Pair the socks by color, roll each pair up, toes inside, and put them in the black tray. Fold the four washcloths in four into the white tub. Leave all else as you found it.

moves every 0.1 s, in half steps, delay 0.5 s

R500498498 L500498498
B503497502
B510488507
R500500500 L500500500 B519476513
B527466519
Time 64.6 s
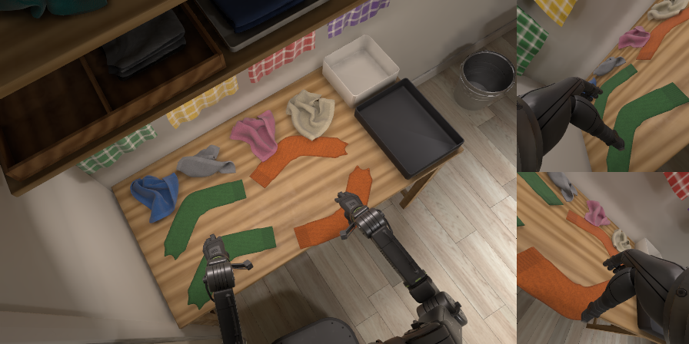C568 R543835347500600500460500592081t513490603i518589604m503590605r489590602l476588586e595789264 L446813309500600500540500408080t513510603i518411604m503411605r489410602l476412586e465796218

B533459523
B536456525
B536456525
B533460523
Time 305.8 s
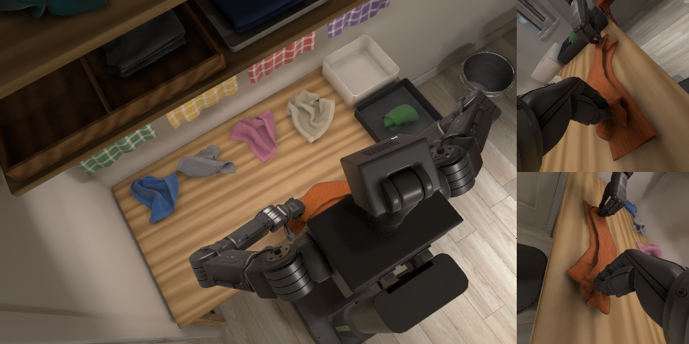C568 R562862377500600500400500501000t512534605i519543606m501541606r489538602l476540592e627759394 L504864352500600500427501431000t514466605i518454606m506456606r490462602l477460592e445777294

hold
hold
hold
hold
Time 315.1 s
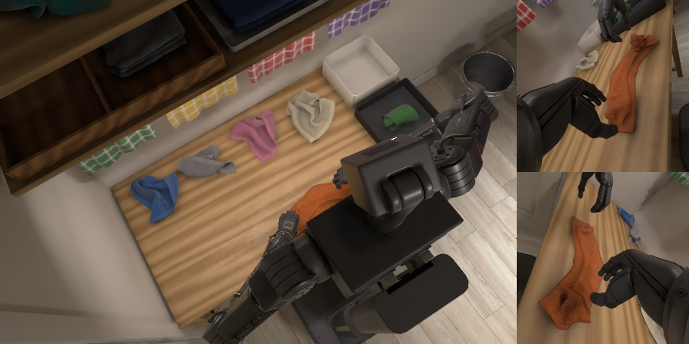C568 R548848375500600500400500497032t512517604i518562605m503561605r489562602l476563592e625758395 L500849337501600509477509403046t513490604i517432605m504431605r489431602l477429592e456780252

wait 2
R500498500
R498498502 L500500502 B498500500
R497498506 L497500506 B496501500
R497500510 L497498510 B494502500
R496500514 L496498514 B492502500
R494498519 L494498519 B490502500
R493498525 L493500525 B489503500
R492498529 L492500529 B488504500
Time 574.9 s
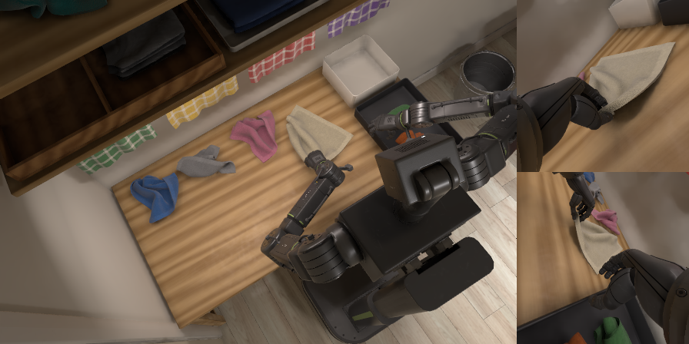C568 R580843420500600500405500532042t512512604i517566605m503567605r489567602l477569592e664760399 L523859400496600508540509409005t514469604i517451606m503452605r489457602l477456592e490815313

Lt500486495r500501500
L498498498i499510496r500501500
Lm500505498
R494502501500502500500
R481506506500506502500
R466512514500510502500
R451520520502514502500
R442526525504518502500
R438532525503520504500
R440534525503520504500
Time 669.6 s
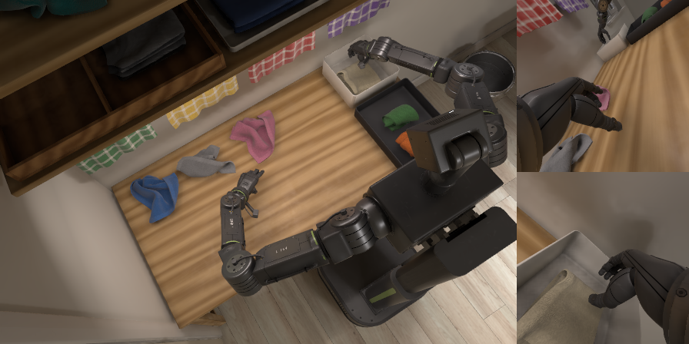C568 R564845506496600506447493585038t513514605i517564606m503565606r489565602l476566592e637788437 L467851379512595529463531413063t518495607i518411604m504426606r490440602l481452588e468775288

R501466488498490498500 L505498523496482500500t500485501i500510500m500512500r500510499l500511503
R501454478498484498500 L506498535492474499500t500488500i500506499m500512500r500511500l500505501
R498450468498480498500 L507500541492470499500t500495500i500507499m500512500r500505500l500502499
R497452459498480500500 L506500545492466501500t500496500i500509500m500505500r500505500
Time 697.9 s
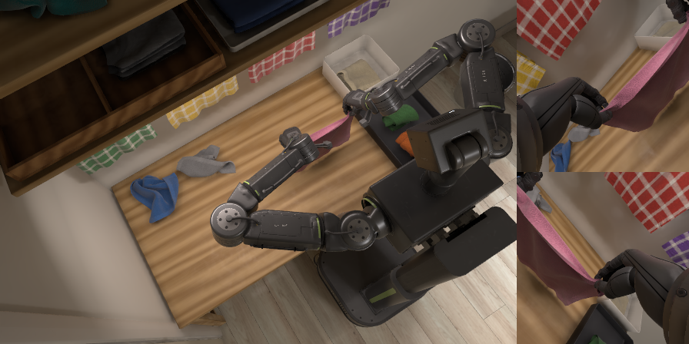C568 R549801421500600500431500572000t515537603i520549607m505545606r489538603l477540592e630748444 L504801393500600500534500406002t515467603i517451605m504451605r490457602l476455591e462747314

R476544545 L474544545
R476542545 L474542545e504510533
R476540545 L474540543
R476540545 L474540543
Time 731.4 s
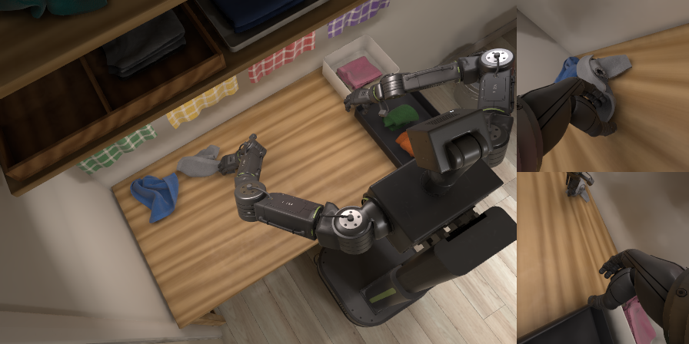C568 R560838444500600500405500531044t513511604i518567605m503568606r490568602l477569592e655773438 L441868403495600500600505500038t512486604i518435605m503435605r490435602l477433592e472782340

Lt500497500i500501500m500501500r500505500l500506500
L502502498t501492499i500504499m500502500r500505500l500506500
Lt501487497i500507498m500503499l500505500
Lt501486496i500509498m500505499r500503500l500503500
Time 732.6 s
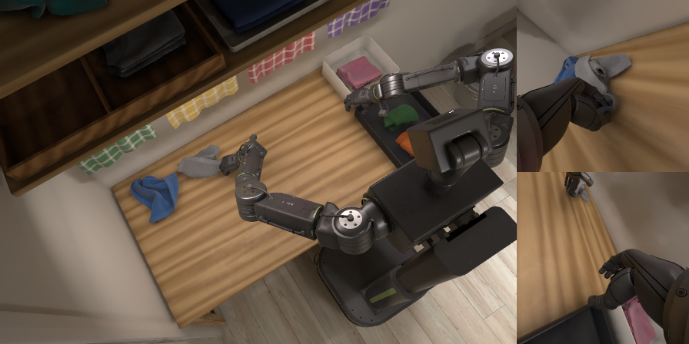C568 R560838444500600500405500531044t513511604i518567605m503568606r490568602l477569592e655773438 L441869403495600500600505500008t514466601i517447604m504444604r490446602l477445592e472783341

Lt500495499i500505499
L502500498r500502500l500502500
L509490495500504500500t500494498m500503499
L517482494500508500500i499506499r500502500l500502500
L521472491500510502500t500494498
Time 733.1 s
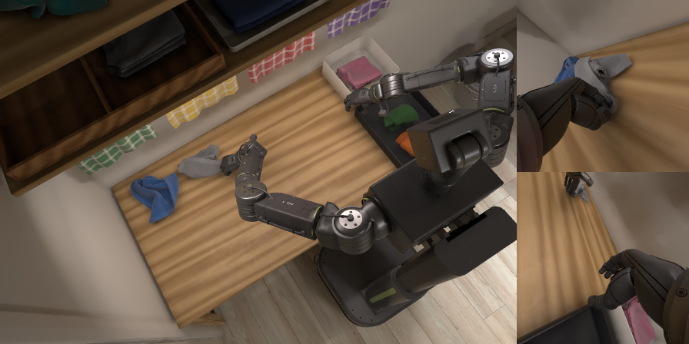C568 R560838444500600500405500531044t513511604i518567605m503568606r490568602l477569592e655773438 L441868403495600500600505500004t514465601i518450604m504448604r490451602l477449592e472783341

L523468491500512502500m500502500e486476484
L523468491502512502500t501493498i500506498m500503500r500501500l500501500e486474484
L523468491500512502500r500502500l500502500
L523470491500512500500t501492497i500507498m500503499
L523470491500510500500t501492497m500503499
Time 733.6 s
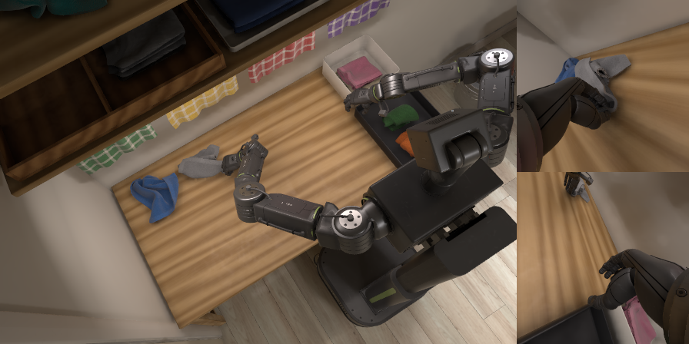C568 R560838444500600500405500531044t513511604i518567605m503568606r490568602l477569592e655773438 L443867403495600500600505497001t513465602i517451605m504450604r490453602l477451592e471782339

L517480494r500501500
Lt501491497m500503499l500501500
hold
L502498498i500508497m500503499r500501500
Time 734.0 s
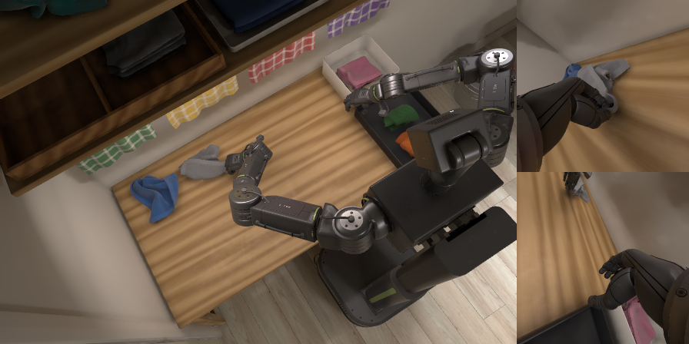C568 R560838444500600500405500531044t513511604i518567605m503568606r490568602l477569592e655773438 L446861402493600501599507490001t513465602i517451605m503451605r490454603l476453592e469777336

hold
L502498498500502500500m500504499l500501500
L515496496500506500500i499508497
L531496494500510500500t501491496
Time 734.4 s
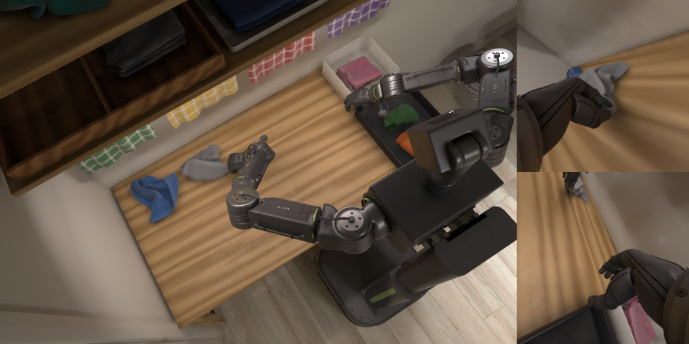C568 R560838444500600500405500531044t513511604i518567605m503568606r490568602l477569592e655773438 L449858401493600501599507486000t513464603i518451605m503451605r490456603l476454592e467775333

L552494490500516500500r500501500
L566494488500522500500
L574494487500524500500
L576494485500524500500e497496494
L578494486500526500500e498496498
L576494485500526500500
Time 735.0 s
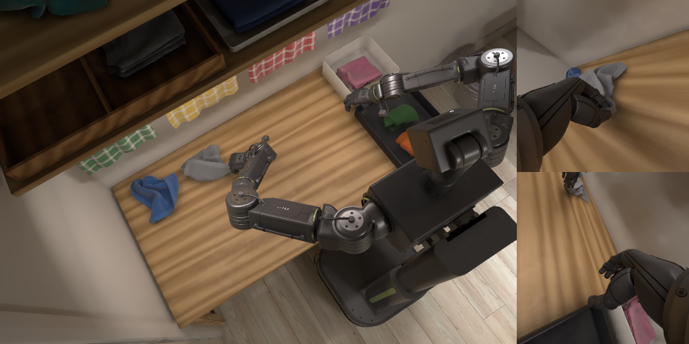C568 R560838444500600500405500531044t513511604i518567605m503568606r490568602l477569592e655773438 L451858401493600501598507483000t513464603i518452605m503452605r490456603l476455592e467775333

L577494483500526498500
L577494483500524498500
L577496481500524498500
L577498481500526500500
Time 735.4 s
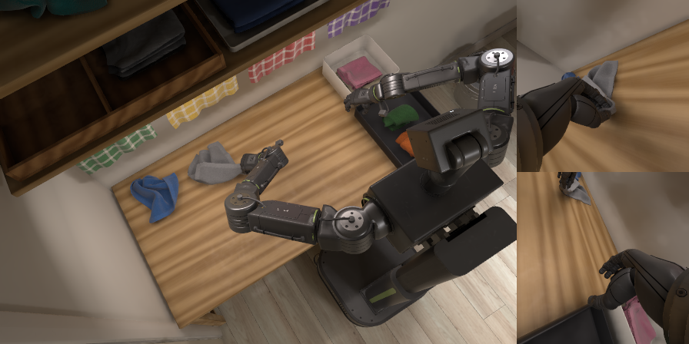C568 R560838444500600500405500531044t513511604i518567605m503568606r490568602l477569592e655773438 L463857399493600502595507470000t513464603i518452605m503452605r490457603l476455592e466775330

L575498481500526500500e503504508
L575498481500526500500e504504513
L575498481500528498500e504504513
L575498479498530498500
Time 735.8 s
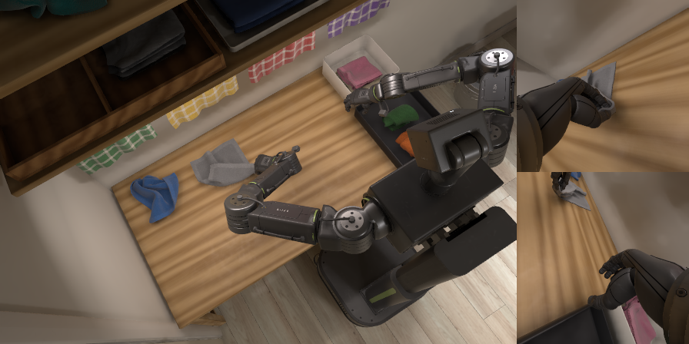C568 R560838444500600500405500531044t513511604i518567605m503568606r490568602l477569592e655773438 L476856397494600503589507456000t514464602i518452605m503453605r490457603l476455592e466775330

L575500477498532498500
L573500477498534498500
L573500477498534498500
L574500475498534498500e510508517
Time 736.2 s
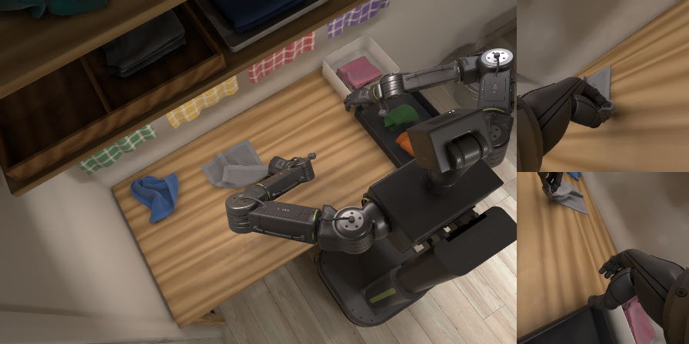C568 R560838444500600500405500531044t513511604i518567605m503568606r490568602l477569592e655773438 L490856394494600504581507443000t514464602i518452605m503453605r490457603l476455592e467776331

L576502475498534498500
L574502475498534498500
L569502476498532498500
L561502477498530500500
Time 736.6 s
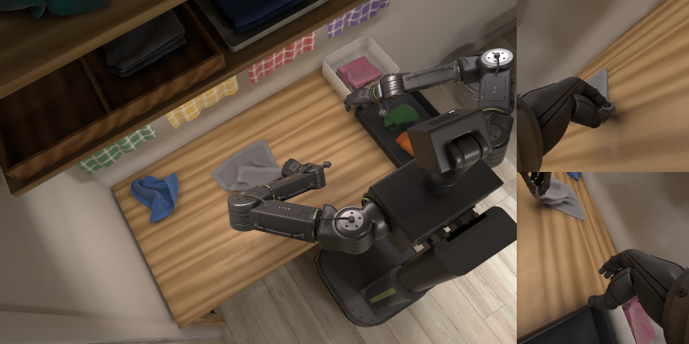C568 R560838444500600500405500531044t513511604i518567605m503568606r490568602l477569592e655774438 L503856391496600505569506428000t514464602i518452605m503453605r490457603l476455592e467778332

L551502480498524500500
L538502485498518500500e508504517
L522500489
L511500495500506498500
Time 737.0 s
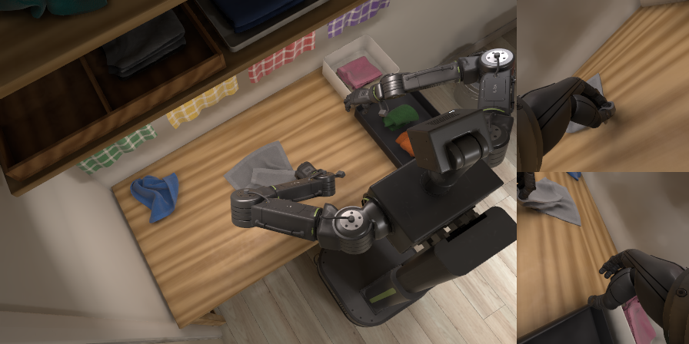C568 R560838444500600500405500531044t513511604i518567605m503568606r490568602l477569592e655773438 L516856387498600504553505415000t514464602i518452605m503453605r490457603l476455592e469779335

hold
L500500498
hold
hold
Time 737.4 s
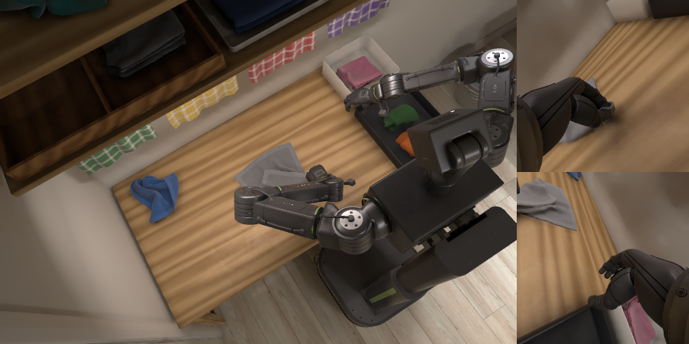C568 R560838444500600500405500531044t513511604i518567605m503568606r490568602l477569592e655773438 L525857384498600503539504408000t514464602i518452605m503453605r490457603l476455592e471782338

hold
hold
L498500498
hold
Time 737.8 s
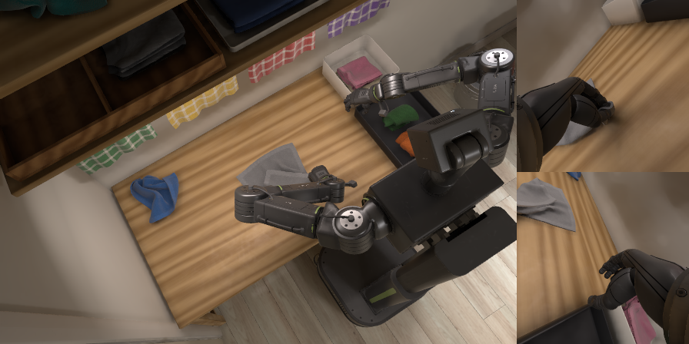C568 R560838444500600500405500531044t513511604i518567605m503568606r490568602l477569592e655773438 L527857384499600503537503407000t514464602i518452605m503454605r490457603l476455592e471781338

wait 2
L502500496t500491497
L503502494t499495498i499505498m501500499r500498500l500498500
L503504494t498505501i500498499m500495500r500493500l500493500
L503504494t498508502i500498500m500496501l500493500e501512490
L503504494t499515502i500492500m500491501r500490500l500492500
L503504494t499508501i500496500m500497500r500494500l501495500
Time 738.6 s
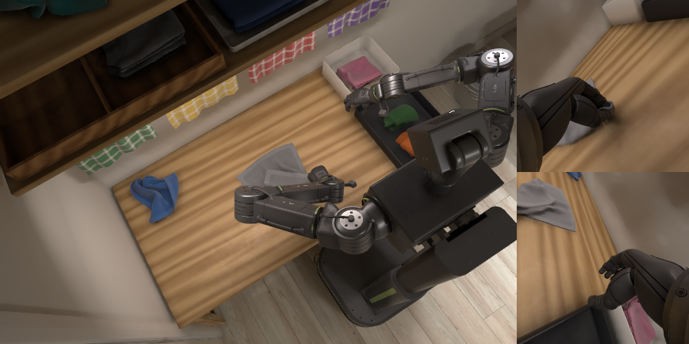C568 R560838444500600500405500531044t513511604i518567605m503568606r490568602l477569592e655773438 L526857384499600503537503407000t514464602i518452605m503454605r490457603l476455592e471781338

L503506494t500509500i500493500m500493500r500492500l500491500
L503506494t500502500i500498500m500498500r500497500l500496500
Lt500506500i500493500m500493500r500493500l500492500
L502504496t500510500i500490500m500491500r500491500l500490500e501510492
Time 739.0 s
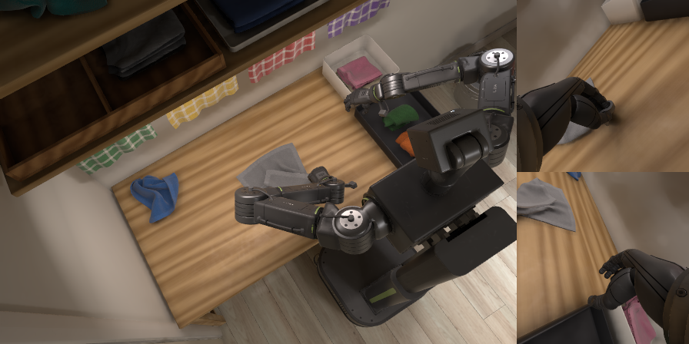C568 R560838444500600500405500531044t513511604i518567605m503568606r490568602l477569592e655773438 L527858383499600503537503407007t513469604i518450605m503449605r490451602l476449592e471782337

Lt500509500r500491500e501510490
L500502496m500495500
hold
R498500498 L500496498
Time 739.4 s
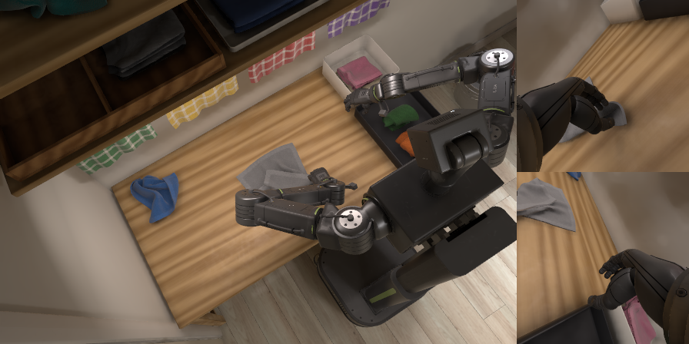C568 R560838444500600500405500531044t513511604i518567605m503568606r490568602l477569592e655773438 L527859382499600503537503407023t513478604i518443605m503443605r490443602l476441592e471784336

R489500495500496500500 L498484498500506500500e494494487
R475500491500492500500 L492468497500514500500
R457500487500488502500 L478450497502522500500
R446502483500484502500 L462442499502530500500
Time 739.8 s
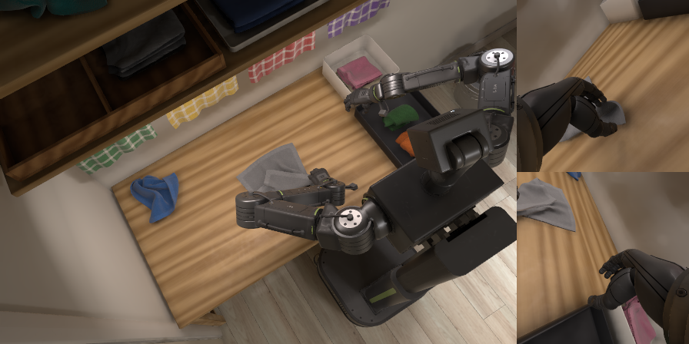C568 R560838444500600500405500531044t513511604i518567605m503568606r490568602l477569592e655773438 L527859382499600503537503407041t512487604i518433605m503434605r490434602l476432592e471785335

R438504480502482502500 L445444501502534500500
R436506478502480502500 L435454504500534500500e467432409
R436508478502480502500 L427464505500534500500e478450399
R436508480500480502500 L422474508500534500500
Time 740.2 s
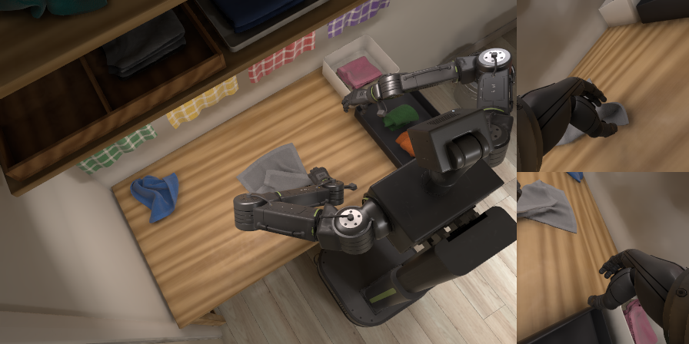C568 R557838443500600500404500528044t513511604i518567605m503568606r490568602l477569592e653774439 L526856382499600503532503405042t512488604i518433605m503433605r490433602l476431592e470784333

R438510480500480502500 L418482510502536498500
R438512480500482504500 L416488510502536498500e497462439
R440514480500482504500 L418496510502536498500e500472454
R440516478502482502500 L418500510502534500500e499472474
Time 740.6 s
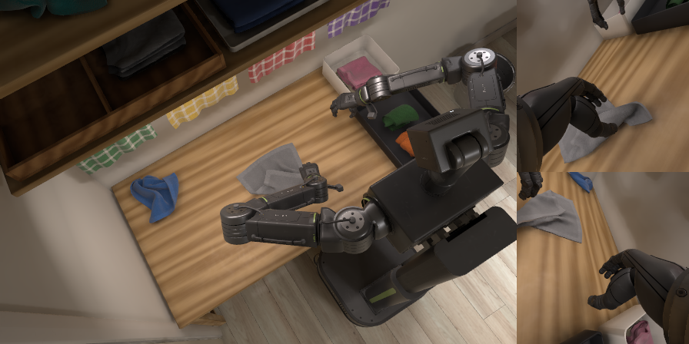C568 R547839440499600500402499518044t513511604i518567605m503568606r490568602l477569592e644775441 L517847382500600504513504401042t512488604i518433605m503433605r490433602l476431592e464772321

R440516478502480502500 L420504512502534500500e498468502
R442518479502480502500e434506496 L424506513502534498500e496448534
R452516482500484504500e444504495 L434506512502530498500e498444552
R462512485500488504500 L440504513502522502500e498468532
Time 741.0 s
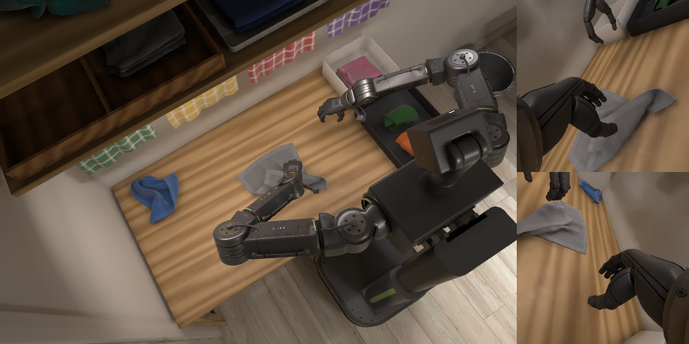C568 R535841437498600499400498506044t513511604i518567605m503568606r490568602l477569592e633777442 L502845384501600504491504400042t512488604i518433605m503433605r490433602l476431592e462764307

R471510488500490502500 L450506512501518504500e502502514
R471512486500490502500e477504493 L457508509502518502500e501538488
R462516481500486502500e455516486 L447512507502524500500e500558482
R452520480500484502500 L435516508502530500500
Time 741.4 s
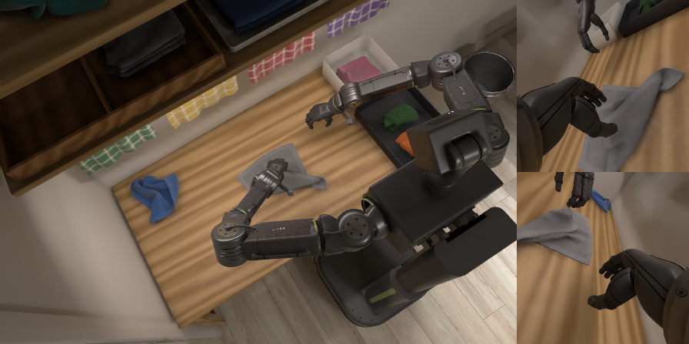C568 R525844433497600500400497494044t513511604i518567605m503568606r490568602l477569592e621779441 L489846385504600504470505405042t512488604i518433605m503433605r490433602l476431592e462758305

R446524479502482502500 L424520509502534498500
R446528479502480502500 L424524511502536498500
R446530477500480502500 L426528513502536500500
R448530477500482504500 L430528515502536500500
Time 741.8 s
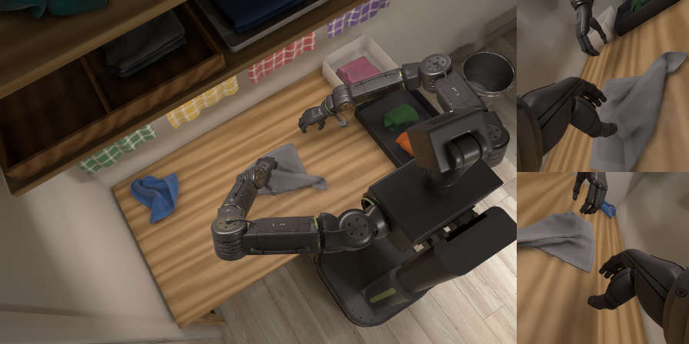C568 R519847431496600499401496487044t513511604i518567605m503568606r490568602l477569592e614779440 L479847387503600504459505409042t512488604i518433605m503433605r490433602l476431592e462757308

R452528478500482504500 L434528514502532500500
R460526481502484502500 L440526511502530500500
R468522484502488502500 L453522508502524502500
R477516487502492502500 L465516504502516502500e518538549
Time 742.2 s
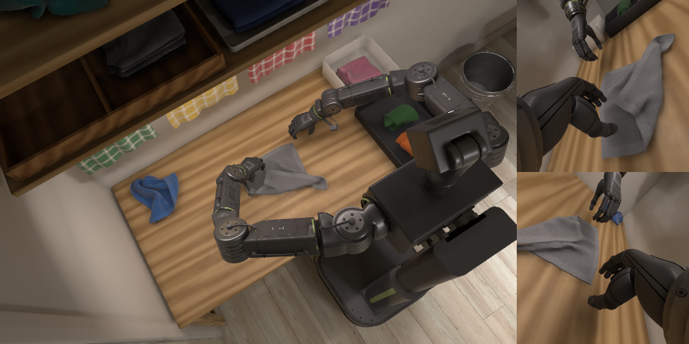C568 R509852427495600498403495476044t513511604i518567605m503568606r490568602l477569592e605783436 L466851389505600504442506419042t512488604i518433605m503433605r490433602l476431592e462767309

R489508491 L482508502500508502500
L494502499500504502500
hold
hold
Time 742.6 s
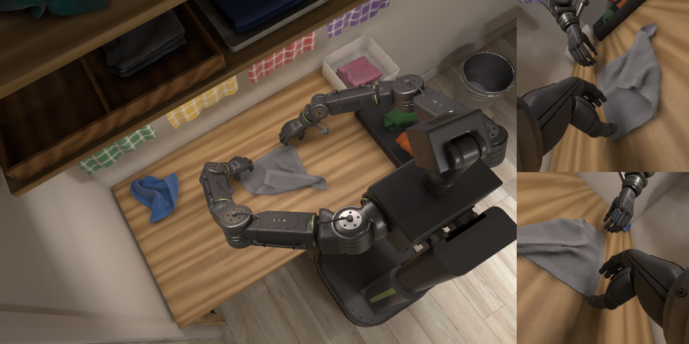C568 R500857423494600498406494466044t513511604i518567605m503568606r490568602l477569592e595789429 L454857391506600504427508432042t512488604i518433605m503433605r490433602l476431592e464775320

hold
hold
hold
R504498499 L504496499
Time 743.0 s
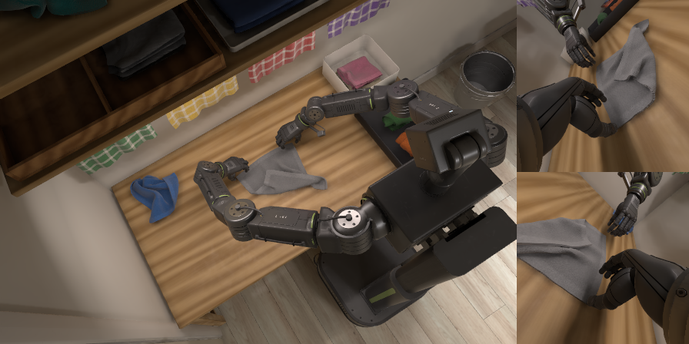C568 R498858422494600498407493463044t513511604i518567605m503568606r490568602l477569592e591791426 L450859392506600504423507436042t512488604i518433605m503433605r490433602l476431592e466779326

R504498499500498500500
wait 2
L504498500
hold
R504500499
R504506499 L504506499
R504516499 L504516499
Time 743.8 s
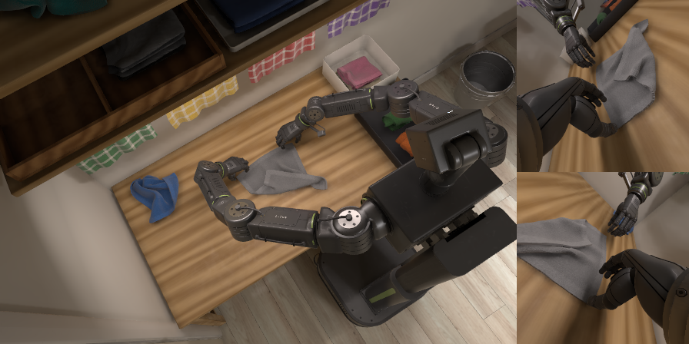C568 R498859422494600498407493463044t513511604i518567605m503568606r490568602l477569592e591791426 L450858392506600504423507436042t512488604i518433605m503433605r490433602l476431592e466779326

R502526498 L504528499
R502534498 L504534500
R502536500 L506536501
R504534499 L504532500
R504526499 L506526499
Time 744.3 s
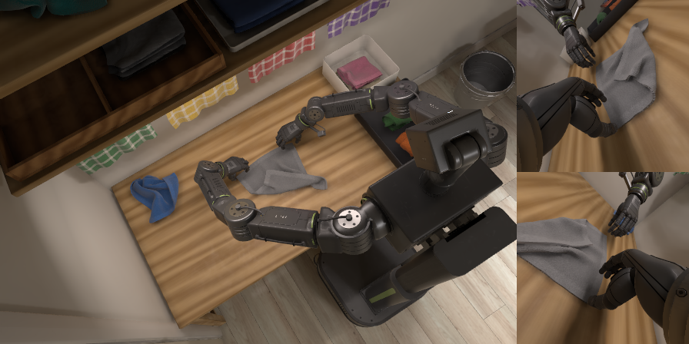C568 R498859422494600498407493463044t513511604i518567605m503568606r490568602l477569592e591791426 L450859392506600504423507436042t512488604i518433605m503433605r490433602l476431592e467780326

R504520497 L504518499
L504510499
Rt500503500i500497500m500497500r500497500l500497500 Lt500498500i500503500m500503500r500502500l500502500
R500504498t500509499m500498499r500494500l500494500 L506502501t500495500i500502500m500501500r500505500l500506500
